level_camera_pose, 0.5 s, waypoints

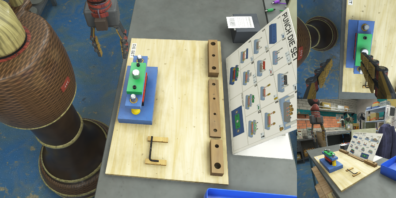R -156 635 608, 1 100 0, 100 -1 0, 70. Base. Camera 1774, -5 84 54, 100 5 0
R461659402501600500600499500070 B500500500

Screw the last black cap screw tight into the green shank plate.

done
